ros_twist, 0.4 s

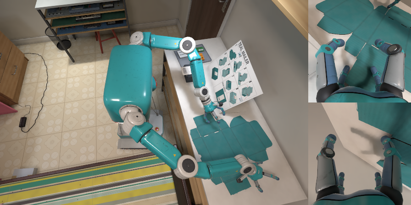R 737 -506 64, 73 -22 -65, 29 96 0, 126, tips 0 -73 123, 68 0 125, 0 72 123, -72 0 123. L 562 -157 41, 54 -58 -61, -4 -75 66, 87, tips 0 53 123, 53 0 123, 0 -48 123, -53 0 123. Base. Camera 166 -542 1014, -1 46 -89, 100 0 -1

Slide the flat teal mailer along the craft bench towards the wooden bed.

right_twist: {linear: {x: -0.096, y: -0.016, z: 0.001}, angular: {x: 0.00, y: -0.01, z: -0.10}}
right_gripper: {position: 0.126}
right_thumb: {thumb_x: 0.000, thumb_y: 0.000, thumb_z: 0.000}
right_index: {index_x: 0.008, index_y: 0.000, index_z: -0.002}
right_middle: {middle_x: 0.000, middle_y: 0.000, middle_z: 0.000}
right_ring: {ring_x: 0.000, ring_y: 0.000, ring_z: 0.000}
left_twist: {linear: {x: -0.069, y: -0.005, z: 0.001}, angular: {x: 0.00, y: 0.01, z: -0.10}}
left_gripper: {position: 0.098}
left_thumb: {thumb_x: 0.000, thumb_y: 0.000, thumb_z: 0.000}
left_index: {index_x: 0.000, index_y: 0.000, index_z: 0.000}
left_middle: {middle_x: 0.000, middle_y: -0.013, middle_z: -0.001}
left_ring: {ring_x: 0.000, ring_y: 0.000, ring_z: 0.000}
cmd_vel: {linear: {x: 0.000, y: 0.000}, angular: {z: 0.000}}
